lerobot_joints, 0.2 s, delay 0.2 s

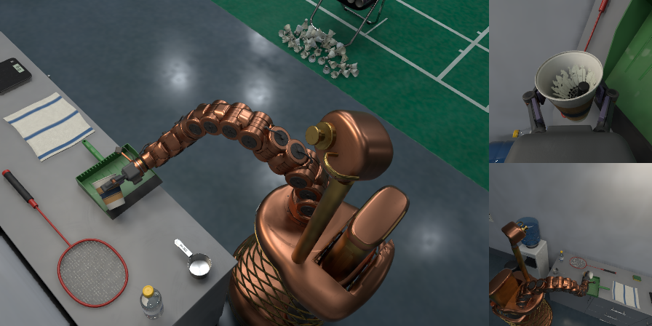R joints -23 21 2 22 -73 -22 -85, 602 499 105, 12 98 -18, 38 -21 -90, 73. Torso joints 603. Camera -172 774 1383, 33 -47 -82, -72 -69 10
{"j1.pos": -23.3, "j2.pos": 20.8, "j3.pos": 2.2, "j4.pos": 21.8, "j5.pos": -72.8, "j6.pos": -22.2, "j7.pos": -85.4, "grip.pos": 76, "t1.pos": 603.0}

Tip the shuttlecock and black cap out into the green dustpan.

{"j1.pos": -22.2, "j2.pos": 21.2, "j3.pos": 1.2, "j4.pos": 20.9, "j5.pos": -74.3, "j6.pos": -21.5, "j7.pos": -65.4, "grip.pos": 73, "t1.pos": 603.1}
